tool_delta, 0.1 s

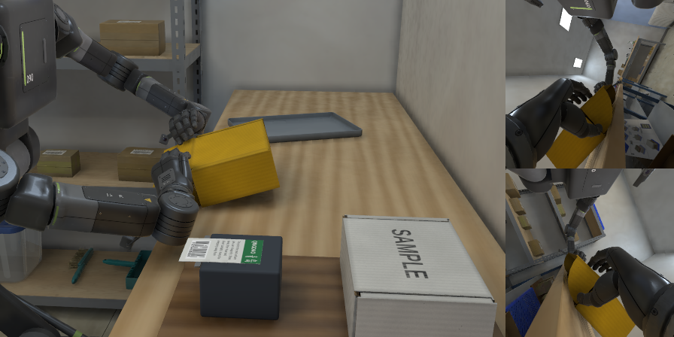R -142 432 1181, 26 44 86, -48 -71 51, 60, tips 15 9 125, 21 83 125, 4 85 125, -13 86 121, -27 88 109. L -151 431 1442, 32 44 -84, 44 72 54, 60, tips 15 -9 125, 22 -83 125, 4 -85 125, -12 -86 122, -28 -88 109. Base. Camera 1302, 0 32 95, 100 -1 0

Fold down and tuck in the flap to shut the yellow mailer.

R500498500500500500496t500500500i500491500m500500500r500500500l500500500 L500501500499500501497t500500500i499507499m500501500r500500500l500501500 B500500500
